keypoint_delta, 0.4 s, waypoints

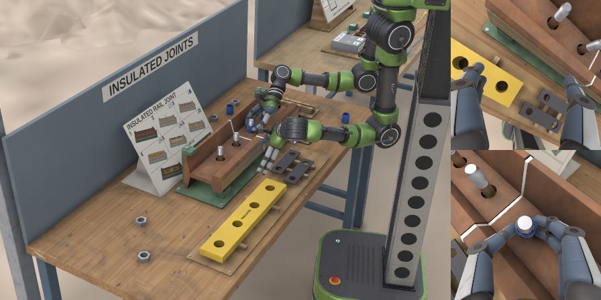R 109 1307 2234, -62 75 -20, -33 -1 94, 27, tips 0 -22 145, 12 22 147, -12 21 146. L 135 1260 1937, -47 86 20, 5 -20 98, 126, tips 0 75 145, 12 -74 147, -12 -74 147. Base. Camera 1415, 0 54 84, 100 0 0

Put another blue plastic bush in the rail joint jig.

R500503500502500492496499508t500495500i500505500m500505500 L500500500 B500500500
